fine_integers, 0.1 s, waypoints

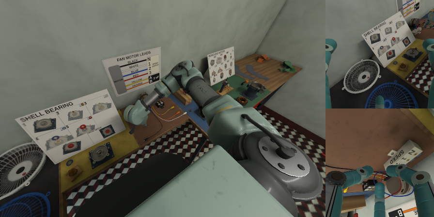R 531 -164 97, 48 -26 -84, 88 11 47, 26, tips 0 -21 146, 19 10 147, -18 11 146. L 283 510 375, 80 -54 -25, -50 -84 21, 142, tips 0 82 147, 71 -41 147, -71 -41 147. Base. Head -33 48. Camera 90 -40 676, 57 -37 -74, -54 -84 0
53069,-16371,9720,17851,18650,2013,2636,0,-2108,14648,1851,1037,14682,-1842,1059,14628,28275,51040,37528,21256,-4098,15371,14210,0,8202,14656,7109,-4105,14652,-7109,-4106,14653,0,0,0,-5723,8291

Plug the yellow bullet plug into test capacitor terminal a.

50632,-21102,9590,14728,22627,-1093,2613,0,-2092,14666,1787,989,14602,-1794,1029,14627,28312,51022,37509,21260,-4102,15383,14210,0,8202,14656,7110,-4106,14652,-7110,-4106,14652,16,60,4,-5703,8287
